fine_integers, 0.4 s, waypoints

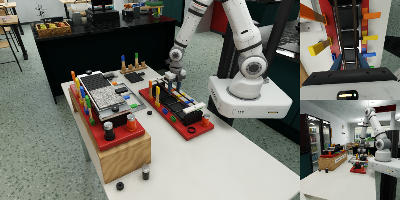R -35 -346 131, 1 0 -100, -51 86 0, 47. Base. Camera 937 -472 719, -83 -1 -56, -1 100 0
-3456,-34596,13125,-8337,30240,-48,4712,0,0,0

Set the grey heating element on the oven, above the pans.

-3471,-34582,11958,-8336,30250,-53,3714,5,0,1
